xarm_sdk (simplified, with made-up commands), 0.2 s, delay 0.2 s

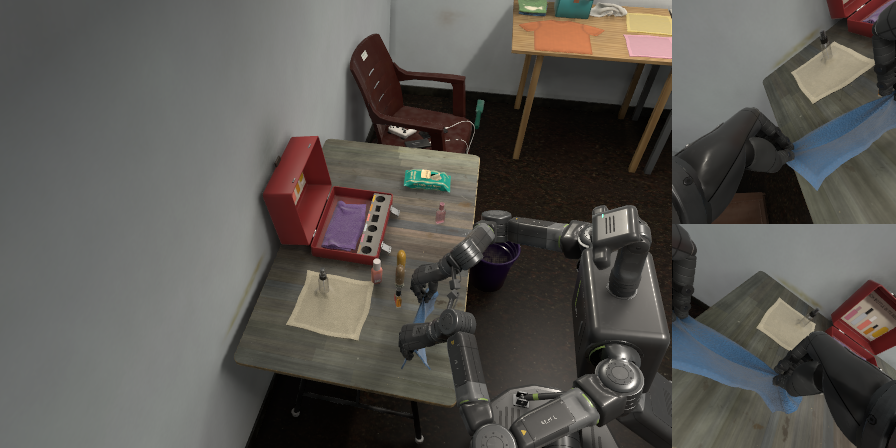R 516 -78 900, 0 9 -100, 100 -2 0, 1, tips 16 36 126, 22 52 126, 3 52 126, -12 47 122, -28 49 109. L 521 99 902, 0 -9 -100, -100 3 0, 0, tips 16 -38 125, 21 -50 126, 3 -50 126, -12 -47 122, -28 -49 109. Base. Camera 484 971 2257, 19 -68 -71, -97 -23 -4
right.set_servo_cartesian([515.5, -78.0, 900.0, 179.9, -5.0, 88.6])
right.set_gripper_position(7)
right.move_thumb(16.1, 36.2, 125.7)
right.move_index(22.0, 52.2, 126.2)
right.move_middle(2.8, 51.6, 125.9)
right.move_ring(-12.5, 47.4, 122.0)
right.move_little(-27.7, 48.6, 109.2)
left.set_servo_cartesian([520.8, 99.0, 901.6, -179.7, -5.0, -91.5])
left.set_gripper_position(0)
left.move_thumb(15.7, -38.4, 125.0)
left.move_index(21.3, -50.2, 125.6)
left.move_middle(2.6, -50.1, 125.7)
left.move_ring(-12.4, -46.8, 122.0)
left.move_little(-27.7, -48.9, 108.7)
base.move(0.0, 0.0, 0.0)

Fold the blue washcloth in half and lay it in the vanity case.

right.set_servo_cartesian([498.8, -83.5, 956.0, 180.1, -4.9, 89.1])
right.set_gripper_position(0)
right.move_thumb(21.6, 84.9, 97.5)
right.move_index(17.6, 24.4, 112.3)
right.move_middle(5.3, 37.1, 117.9)
right.move_ring(-12.5, 47.2, 122.0)
right.move_little(-27.6, 48.5, 109.3)
left.set_servo_cartesian([502.8, 93.6, 956.8, -179.8, -5.0, -90.9])
left.move_thumb(21.5, -83.0, 97.9)
left.move_index(18.2, -23.6, 111.7)
left.move_middle(5.0, -37.4, 118.6)
left.move_little(-27.6, -48.9, 108.7)
base.move(-0.1, 0.1, 0.0)
